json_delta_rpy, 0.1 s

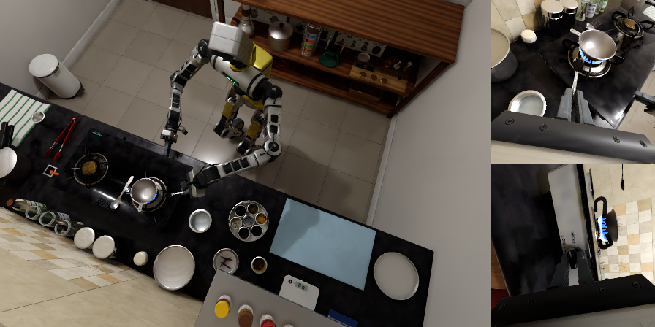R 590 -40 63, 82 52 -23, 20 13 97, 15. L 663 234 211, 57 -40 -72, -57 -82 0, 8. Base. Camera 654 615 1309, -24 -23 -94, -68 74 -1

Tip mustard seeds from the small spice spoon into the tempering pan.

{"right": {"grip": 0.11}, "left": {"position": {"x": 10.4, "y": -15.1, "z": -0.8}, "grip": 0.05}}
